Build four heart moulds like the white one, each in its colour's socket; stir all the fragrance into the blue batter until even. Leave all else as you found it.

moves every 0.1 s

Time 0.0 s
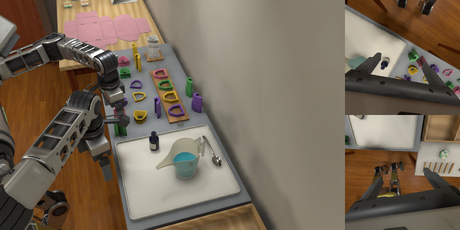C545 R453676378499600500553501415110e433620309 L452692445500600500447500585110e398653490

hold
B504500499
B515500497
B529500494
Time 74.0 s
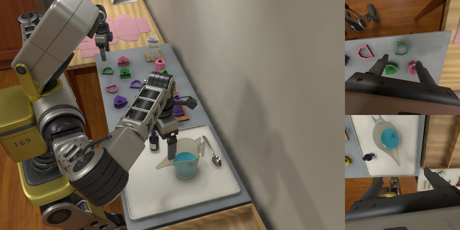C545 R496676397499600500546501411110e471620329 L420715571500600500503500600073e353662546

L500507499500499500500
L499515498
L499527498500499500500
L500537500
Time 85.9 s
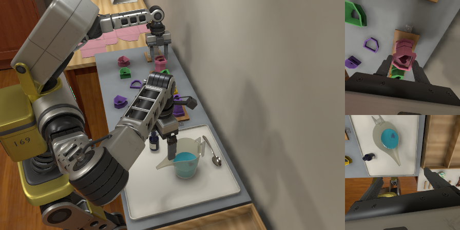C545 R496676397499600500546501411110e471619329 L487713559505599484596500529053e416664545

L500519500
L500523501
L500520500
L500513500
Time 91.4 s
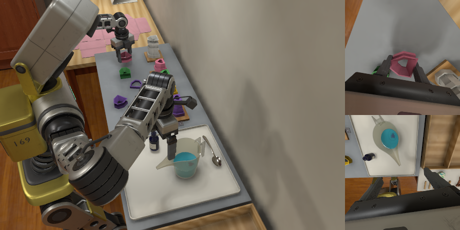C545 R496676397499600500546501411110e471619329 L442729585500600500575500566053e377666552

L534472479500510501500
L539474477500511500500
L541476476500511500500
L542477476500511500500
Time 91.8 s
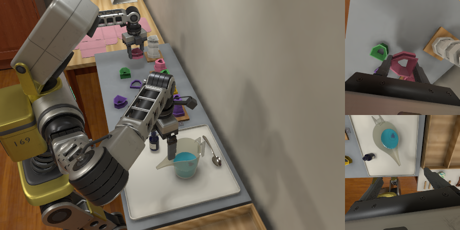C545 R496676397499600500546501411110e471619329 L459717575500600500585500553053e389665552

L542479476500512500500
L541480476500512500500e537490493
L540481476500511499500
L538485477500510499500
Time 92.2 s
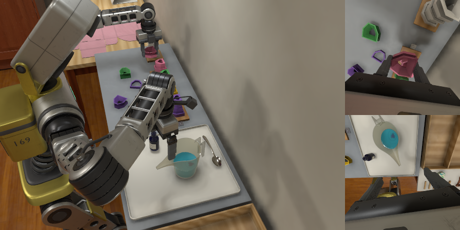C545 R496676397499600500546501411110e471619329 L477709564500600500593500537053e405661550

L537491479500510500500
L528499484500508500500
L514508491
L504510498
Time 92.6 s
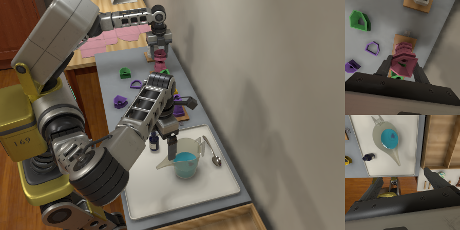C545 R496676397499600500546501411110e471619329 L487710559500600500596500529053e416661545

L501506500
hold
hold
hold
hold
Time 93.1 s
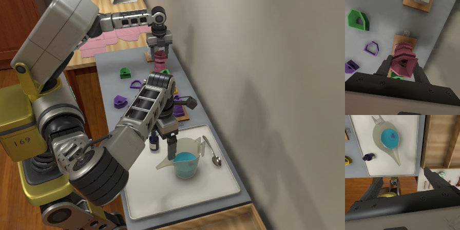C545 R496676397499600500546501411110e471619329 L487710559500600500596500529053e417661545

hold
L499500501
hold
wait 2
L500504499500501500500
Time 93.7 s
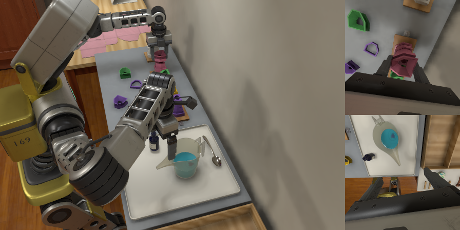C545 R496676397499600500546501411110e471619329 L487711559500600500596500529053e416661545

L500509499
L500511499500501500500
L500510500
L500509500
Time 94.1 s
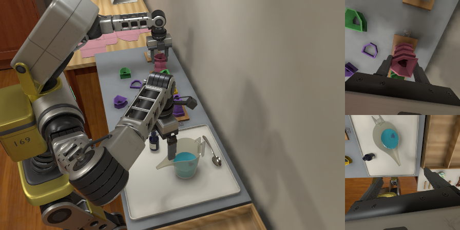C545 R496676397499600500546501411110e471619329 L487715559500600500596500527053e416663545

L500509500
L500506500
hold
hold
L500502500500500500516
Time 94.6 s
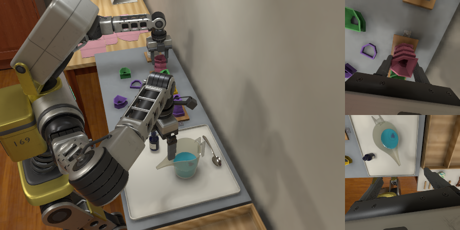C545 R496676397499600500546501411110e471619329 L487717559500600500596500527053e416664545

hold
hold
hold
L500495500
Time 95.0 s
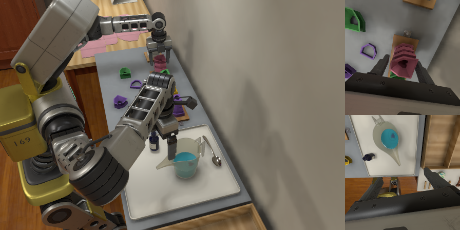C545 R496676397499600500546501411110e471619329 L487717559500600500596500528069e416665545

L500489500
L499478500
Re500500500 L497467500e498483501
L485467501
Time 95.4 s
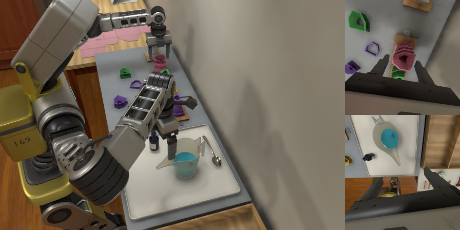C545 R496676397499600500546501411110e471619329 L486708559500600500596500527069e416660545

L465480502
L452495504500501500503
L447504504
L447509503499502501500
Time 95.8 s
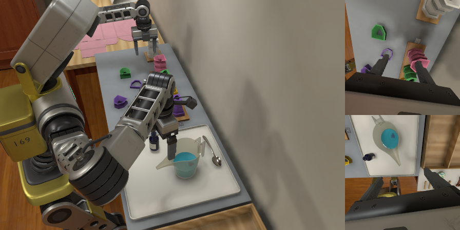C545 R496676397499600500546501411110e471619329 L468704560501600501596499527072e397660552

L449511503
L452515503499501501503
L457518503500501500500
L469519502
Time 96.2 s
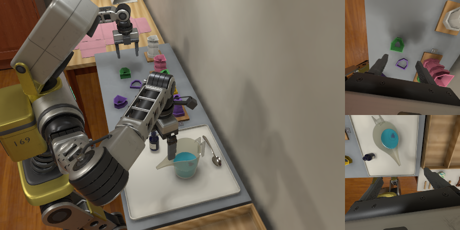C545 R496676397499600500546501411110e471619329 L449709561500600500597500525075e376662552

L485518501
L496513500
L500506500
hold
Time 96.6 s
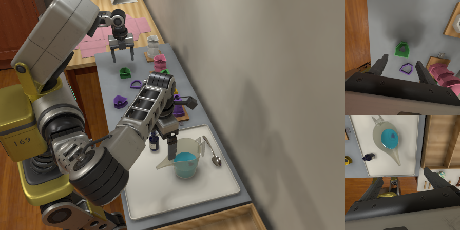C545 R496676397499600500546501411110e471619329 L443715561500600500597500524075e372663552

hold
L500500500
L500504500
L499510500
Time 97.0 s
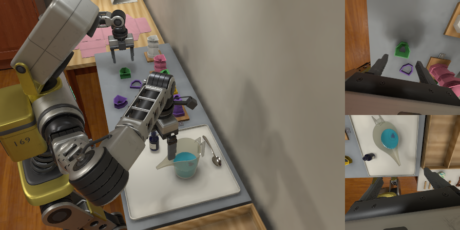C545 R496676397499600500546501411110e471619329 L443716561500600500597500524075e372663552

L499520500499500500500
L500532500e501504500
L500538500e502505500
L500536500e503507500
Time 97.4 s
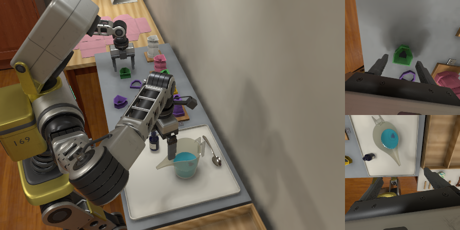C545 R496676397499600500546501411110e471619329 L443730561500600499597500524075e372665552

L500529500e503507500
L500520500e503505500
L500511500500500500460e502502500
L500505499500500500460e500501500
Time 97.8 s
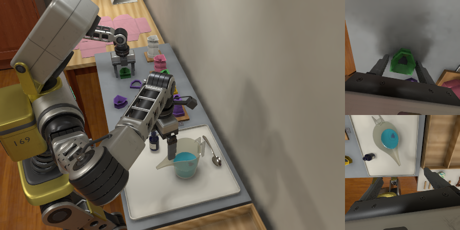C545 R496676397499600500546501411110e471619329 L443738561500600499597500524056e373667552

L500501500500500500460e500500500
L500500500500500500490e499499500
L500496500500500500490
L500491500500500500490
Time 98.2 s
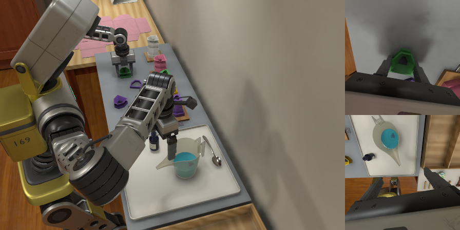C545 R496676397499600500546501411110e471619329 L443737561500600499597500524053e373667552

L501480500
L502468499500499500500
L504460498500496500500
L508456497500493500500
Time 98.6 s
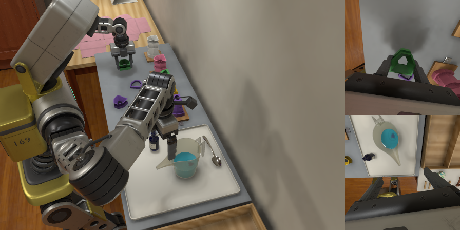C545 R496676397499600500546501411110e471619329 L444723560500600499596500528053e372665552

L513456494500488501500
L520458491500483501500
L527464488500476500500
Re500500501 L535472484500469500500e536490500
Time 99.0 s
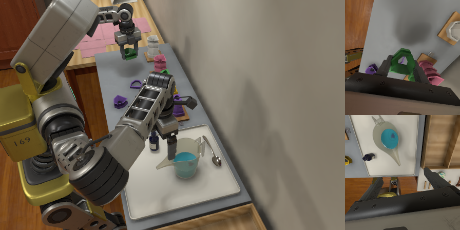C545 R496676397499600500546501411110e471619329 L454705556500600499583500556053e381661553

L541482481500464500500e541491498
L544491479501461501500e544495495
Re500498500 L546497479501459500500e546496492
L546500479500459500500
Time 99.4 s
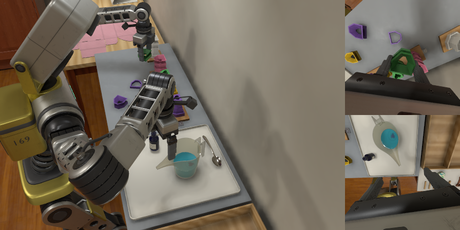C545 R496676397499600500546501411110e471618329 L471702548499600500545500589053e400658551

L544501479500460500500
L542503480500462499500
L537509482501466499500
L532515486501471500500
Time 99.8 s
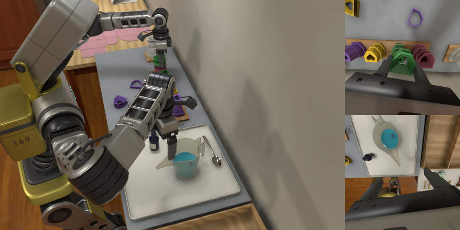C545 R496676397499600500546501411110e471618329 L491704539499600500485500599053e418659544

L522518490500479500500
L510517495
L502511499500498499500
L499505500
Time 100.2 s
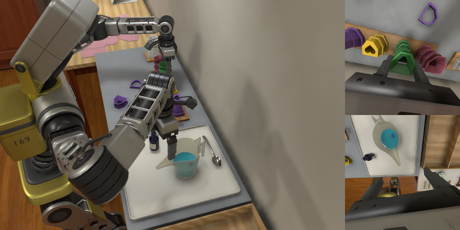C545 R496676397499600500546501411110e471618329 L495710537500600500472500596053e424662541

hold
hold
L500504501e498498501
L499509501500499499500
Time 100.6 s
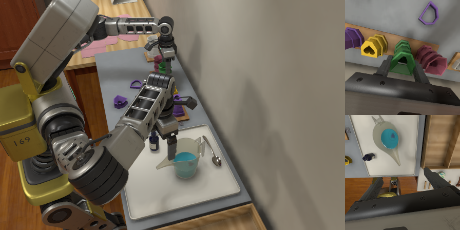C545 R496676397499600500546501411110e471619329 L495711537500600500472500596053e424662541

L499510500
L500510500
L500510500
L500509500
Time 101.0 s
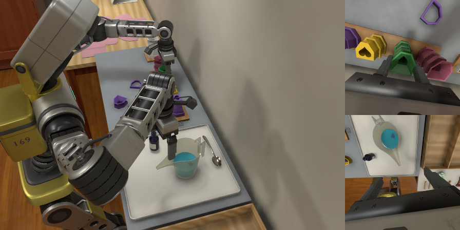C545 R496676397499600500546501411110e470619329 L495716537501600500471501596053e423664541

L500505500
hold
hold
L500502500500500500516
hold
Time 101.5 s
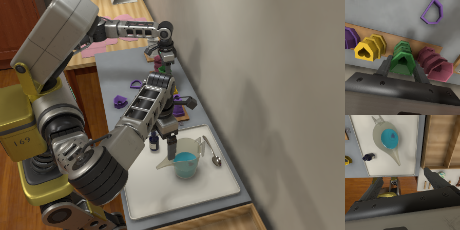C545 R496676397499600500546501411110e470619329 L495717538501600500471501596053e423664541

hold
hold
L500498499
L500494500
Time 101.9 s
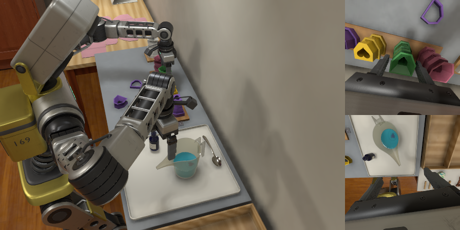C545 R496676397499600500546501411110e470619329 L495717537501600500471500596069e423664542

L500487500
L499476500
L495469500500501500500
L481474503500506500500
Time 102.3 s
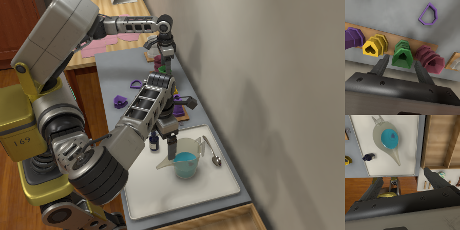C545 R496676397499600500546501411110e470619329 L495709537501600500471501596069e422660542

L465485507500510501503
L456497509500512501500e460498519
L454504508500514500500
L454509508500514501500
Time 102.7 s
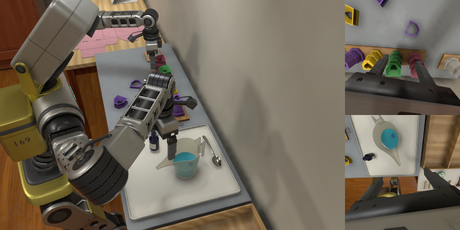C545 R496676397499600500546501411110e470619329 L477705540501600500489500599072e406659549

L456512508500512501503
L462516507500510501500
L470519505500509501500
L483518503
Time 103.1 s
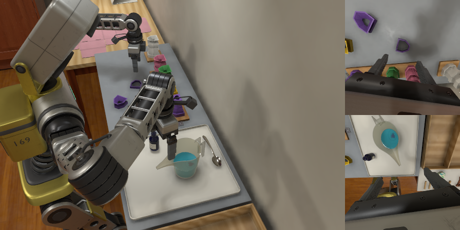C545 R496676397499600500546501411110e470619329 L460711543500600501505499600075e389662552

L494514501500502500500
L499508500
hold
hold
